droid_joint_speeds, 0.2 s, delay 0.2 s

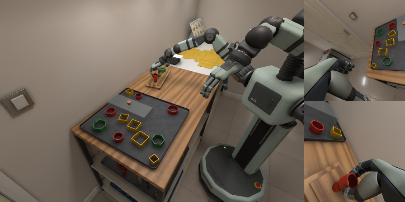R joints 148 35 -35 79 -7 -19 -16, 497 -608 942, 0 0 -100, 88 -48 0, 29, tips 12 18 105, 20 60 105, 5 60 105, -8 35 47. L joints 156 -1 55 62 73 -42 -30, 519 39 1224, 0 0 -100, -100 0 0, 81, tips 13 10 103, 18 -89 104, 3 -89 105, -11 -90 102. Torso joints 652. Base. Camera 895 395 1547, -27 -73 -63, -94 35 0

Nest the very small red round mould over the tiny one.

[-0.01, 0.01, 0.01, -0.02, 0.00, 0.00, 0.00, 0.82, 0.000, 0.000, 0.000, 0.000, 0.000, 0.000, 0.000, 0.000, 0.000, 0.000, 0.000, 0.000, 0.00, -0.01, 0.00, -0.01, 0.00, -0.01, 0.00, 0.00, 0.000, 0.000, 0.000, 0.000, 0.000, 0.000, 0.000, 0.000, 0.000, 0.000, 0.000, 0.000, 0.000, 0.000, 0.000, 0.00]
